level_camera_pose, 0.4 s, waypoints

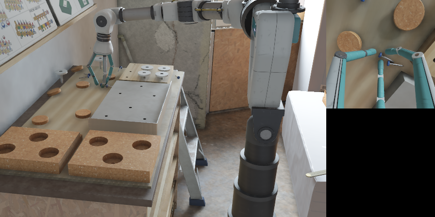R -266 668 1667, -10 100 2, 98 10 -17, 26, tips 0 -19 199, 17 10 200, -16 9 200. Base. Camera 690, 1 43 90, 100 -1 0
R433667667490600502598510483026t500500500i500500500m500500500 B500500500

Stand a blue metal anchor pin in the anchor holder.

R433667667490599502598510483016t500505500i496497500m505497500
